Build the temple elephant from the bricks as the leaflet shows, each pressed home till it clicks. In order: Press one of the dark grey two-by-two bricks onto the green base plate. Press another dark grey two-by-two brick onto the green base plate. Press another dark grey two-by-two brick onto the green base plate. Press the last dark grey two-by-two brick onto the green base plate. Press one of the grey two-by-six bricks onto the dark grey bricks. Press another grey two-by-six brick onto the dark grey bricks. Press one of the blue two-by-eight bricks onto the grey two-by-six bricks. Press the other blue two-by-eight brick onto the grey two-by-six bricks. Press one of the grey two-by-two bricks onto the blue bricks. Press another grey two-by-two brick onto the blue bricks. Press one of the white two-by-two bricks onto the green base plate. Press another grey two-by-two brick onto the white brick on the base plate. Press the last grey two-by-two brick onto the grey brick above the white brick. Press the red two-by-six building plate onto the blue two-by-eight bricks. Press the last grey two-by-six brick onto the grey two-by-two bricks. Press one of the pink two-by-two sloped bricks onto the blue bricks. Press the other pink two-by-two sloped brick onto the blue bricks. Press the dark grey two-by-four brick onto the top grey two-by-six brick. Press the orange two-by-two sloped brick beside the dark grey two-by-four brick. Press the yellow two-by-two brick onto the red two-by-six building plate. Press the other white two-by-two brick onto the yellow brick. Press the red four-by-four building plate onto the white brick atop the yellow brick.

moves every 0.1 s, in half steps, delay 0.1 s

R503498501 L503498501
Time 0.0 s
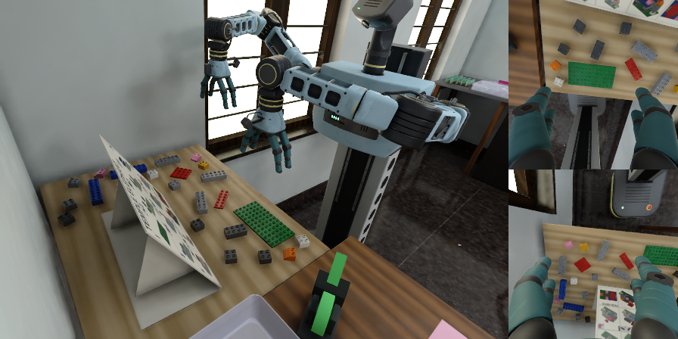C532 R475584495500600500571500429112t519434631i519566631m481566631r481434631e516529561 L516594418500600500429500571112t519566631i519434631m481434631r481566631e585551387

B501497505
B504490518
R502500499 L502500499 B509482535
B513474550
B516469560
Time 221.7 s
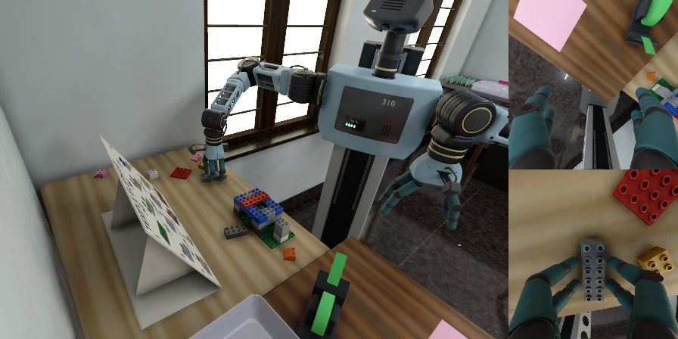C532 R474651478500600500459500591031t519477631i519524631m481524631r481476631e503570544 L596594368500600500403500525112t519566631i519434631m481434631r481566631e670556375

Rt500503499i500496499m500496499r500504499
Rt500513496i500482494m500482494r500519494
Rt500522491i500468485m500468485r500532485
Rt500525489i500463480m500463480r500536480
Ri500464481r500535481
Rt500523490
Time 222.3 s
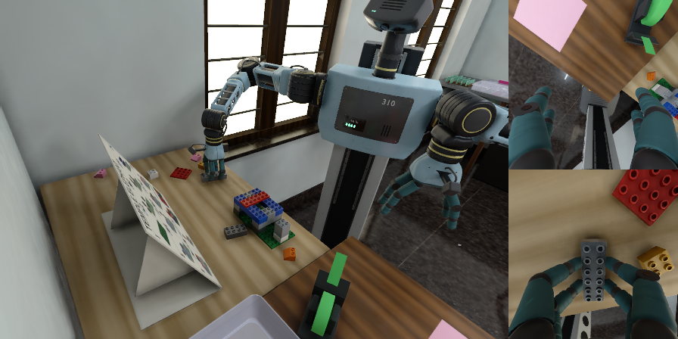C532 R474651478500600500459500591025t519480630i519521630m481521631r481480630e503570544 L596594368500600500403500525112t519566631i519434631m481434631r481566631e670556375

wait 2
R503478501
R504456499
R519434488
R539426471
R565420448e485502486
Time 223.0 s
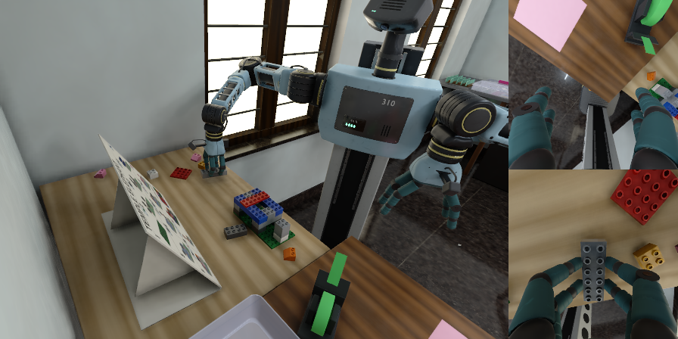C532 R474647477500600500459500591025t519480630i519521630m481521631r481480630e504570545 L596594368500600500403500525112t519566631i519434631m481434631r481566631e670556375

R586420427e465506469
R599432408e441506441
R603448396e420498414
R593466397
R583480404499494498500
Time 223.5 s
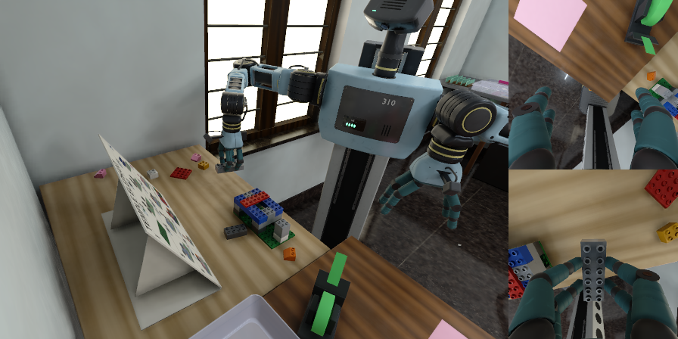C532 R490631463499600500459500591025t519480630i519521630m481521631r481480630e496570537 L596594368500600500403500525112t519566631i519434631m481434631r481566631e670555375

R571486419499476498500
R561492428499454498500
R554494432499432498500
R552496431499416498500
R548498434500406500500e479484400
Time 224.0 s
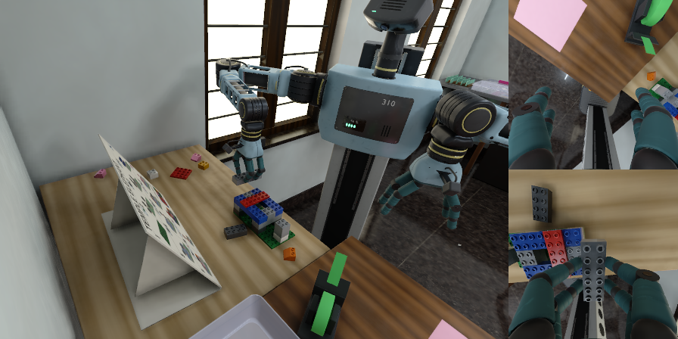C532 R506627442500600500439499579025t519480630i519521630m481521631r481480630e482567514 L596594368500600500403500525112t519566631i519434631m481434631r481566631e670556375

R548498439500402500500e487482406
R544500442500402500500
R543500442500402500500
R543500442500402500500
R544502442498402501500
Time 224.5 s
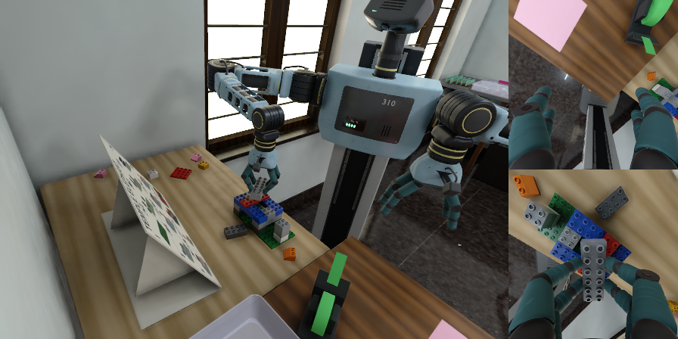C532 R516627428499600501402499518025t519480630i519521630m481521631r481480630e478564493 L596594368500600500403500525112t519566631i519434631m481434631r481566631e670556375

R547504437497404499500
R549508436499408498500e515492415
R544514442500424500500
R535522453498442501500
R521526472498466501500
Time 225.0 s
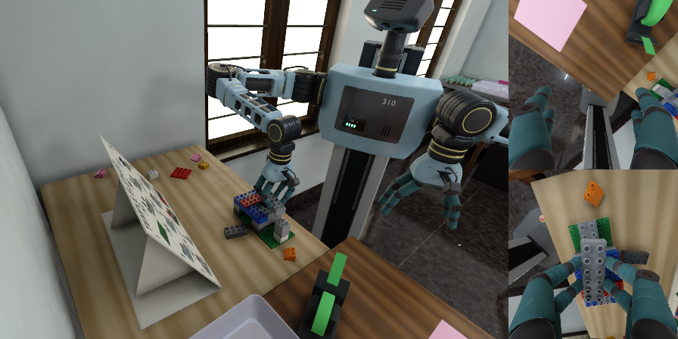C532 R525628415499600501411499454025t519480630i519521630m481521631r481480630e481562474 L596594368500600500403500525112t519566631i519434631m481434631r481566631e670555375

R510526491
R504518499
R501508502
hold
hold
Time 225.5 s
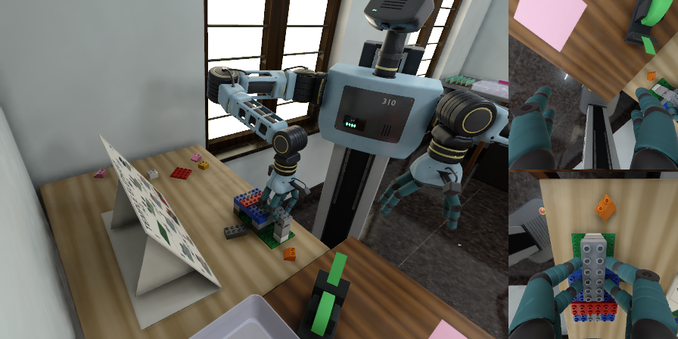C532 R528633410498600500422499437025t519480630i519521630m481521631r481480630e482564468 L596594368500600500403500525112t519566631i519434631m481434631r481566631e670555375

hold
hold
R501498502500498500500t500522491
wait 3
R501502502
R499506503498500501500
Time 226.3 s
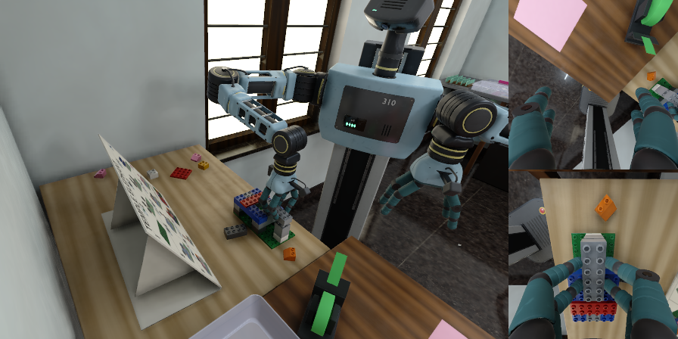C532 R528633410498600500423499436025t519480630i519521630m481521631r481480630e482564469 L596594368500600500403500525112t519566631i519434631m481434631r481566631e670555375

R499506503
R499506503
R501504502
R501504502
hold
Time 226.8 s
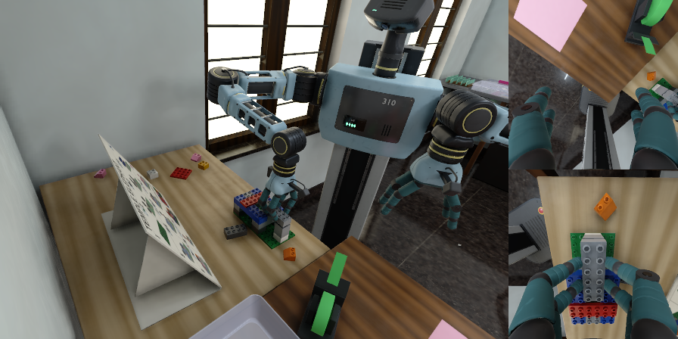C532 R528635410498600499423498436025t519480630i519521630m481521631r481480630e482564469 L596594368500600500403500525112t519566631i519434631m481434631r481566631e670555375

R501502502
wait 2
R501506502
R501512502
R501516502
R501520502
R501524502
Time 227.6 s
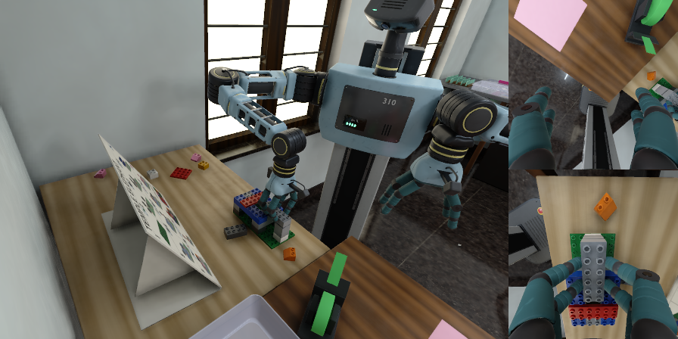C532 R528635410498600499423498436025t519480630i519521630m481521630r481480630e482565469 L596594369500600500403500525112t519566631i519434631m481434631r481566631e670555375

R501528502t500523490
R501526502
hold
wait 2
R501512502t500512496i500480493m500480493r500519493
R501500502500500500500t500501500i500501500m500501500r500501500
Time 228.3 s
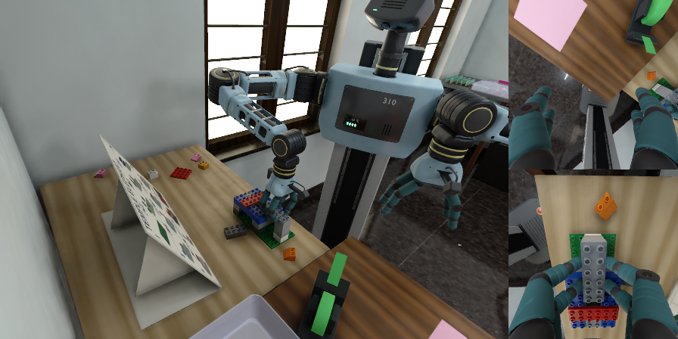C532 R528636410498600499423498436024t519480629i519521630m481521630r481480630e482565469 L596594369500600500403500525112t519566631i519434631m481434631r481566631e670555375

R501498502t500498500i500502500m500502500r500498500
R501496502t500496500i500504500m500504500r500496500
R501482502t500493500i500506500m500507500r500492500
R498466507500502500500t500491501i500507500m500507500r500491500
R486458523501506502500t500494501i500505500m500505500r500494500
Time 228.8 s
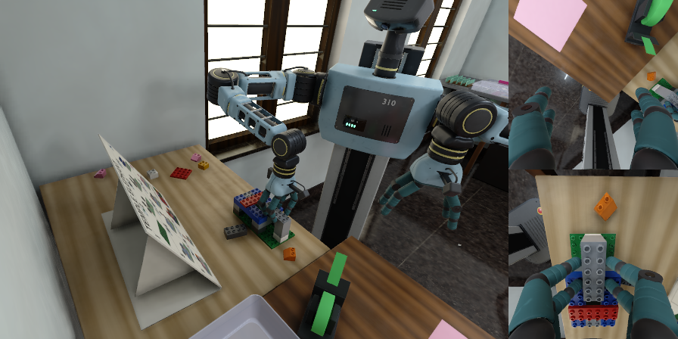C532 R528636410498600499423498436032t519477630i519525631m481525631r481477630e482565469 L596594368500600501403500525112t519566631i519434631m481434631r481566631e670555375

R470460545503510503500r500497501
R448468573506518505500
R430478598510526505500
R419488614513532507500
R412496620515536508500
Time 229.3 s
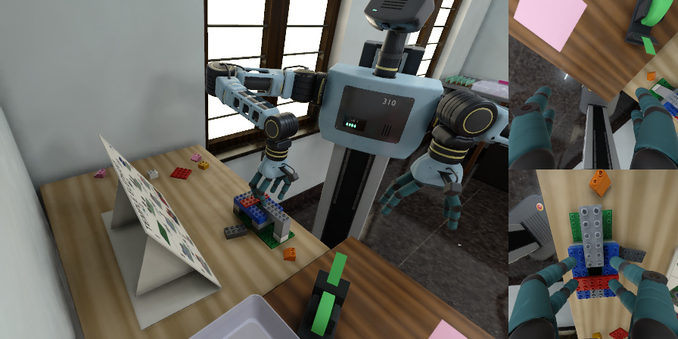C532 R522628419496600501418497442044t519470631i519530630m481530631r481469631e479563483 L596594368500600501403500525112t519566631i519434631m481434631r481566631e670555375

R411502623517540507500i500500501
R413506624521544506500
R413510624523546505500
R411510623523548505500
R411512623523548505500e545520603
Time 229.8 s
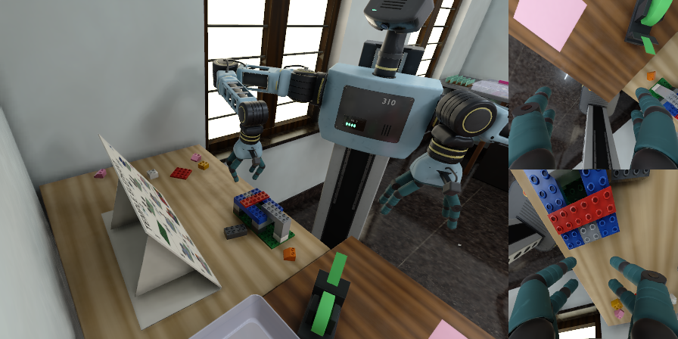C532 R501628448495599515404499472045t519470631i519531631m481530631r481469631e482566513 L596594368500600501403500525112t519566631i519434631m481434631r481566631e670555375

R409512623522548503500e549520594
R412514625523548501500e548518577
R411514623523548501500e543510564
R411516623523546499500e537498549
R412518625522544497500e529488537
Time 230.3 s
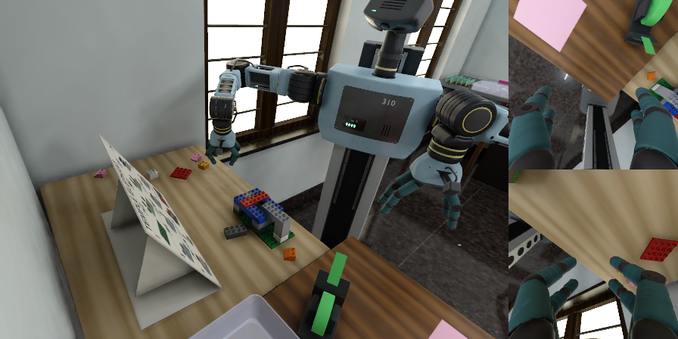C532 R482630475503595531400500508045t519470631i519531631m481530631r481469631e493570533 L596594368500600500403500525112t519566631i519434631m481434631r481566631e670555375

R410518625520540498500e521476527
R412518625518538496500e512476517
R414518618514532498500e507482508
R421522609512528498500e498492501
R439526586510520499500
